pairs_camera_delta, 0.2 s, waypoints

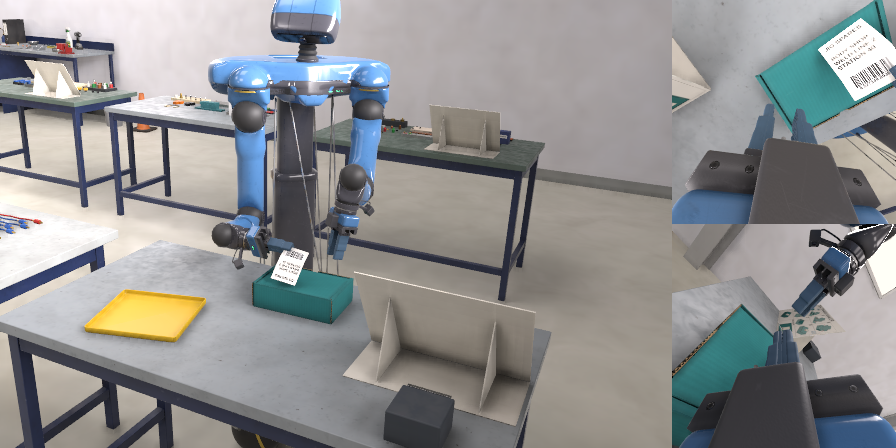R -142 70 1928, 92 16 -35, -15 -68 -71, 0. L -2 82 1831, -22 94 24, -45 -32 83, 27. Base. Camera 894, 4 -94 -34

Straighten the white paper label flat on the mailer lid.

R: position x=+11 y=+15 z=+7 rotation rx=+4.6 ry=+0.8 rz=-1.8 grip=+1 | L: position x=+0 y=+0 z=+0 | base forward=+0 left=+0 turn_left=+0.0
